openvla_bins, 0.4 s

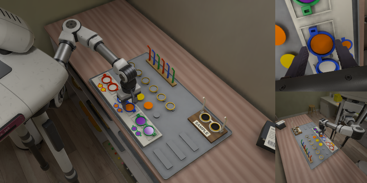R -41 65 1367, 1 65 76, -83 43 -36, 52. Base. Camera 1134, -1 -65 -76

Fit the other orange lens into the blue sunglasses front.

176 114 127 128 128 128 140 128 128 128
